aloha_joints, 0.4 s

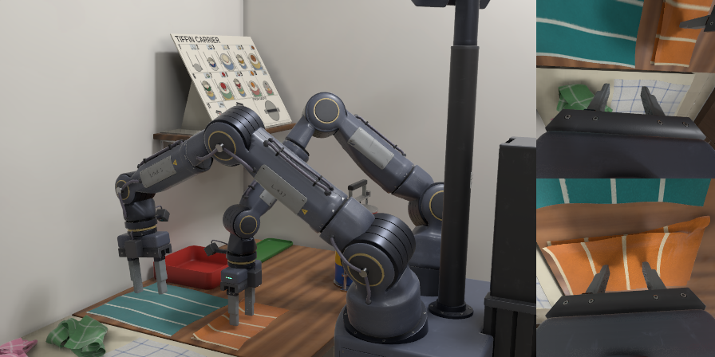R joints -30 60 2 92 -28 43 55, 435 54 22, 0 0 -100, 0 -100 0, 59. L joints -3 52 -3 65 -19 73 -81, 576 210 113, -14 1 -99, -99 1 14, 56. Torso joints 517. Base. Camera -327 1354 625, 46 -87 -18, -88 -47 1
[-0.059, 0.911, -0.053, 1.133, -0.323, 1.270, -1.409, 0.51, -0.531, 1.052, 0.035, 1.603, -0.494, 0.742, 0.956, 0.54, 0.517, 0.000, 0.000, 0.000]

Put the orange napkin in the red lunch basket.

[-0.059, 0.911, -0.053, 1.133, -0.323, 1.270, -1.409, 0.51, -0.530, 1.065, 0.031, 1.601, -0.497, 0.730, 0.958, 0.54, 0.517, 0.000, 0.000, 0.000]
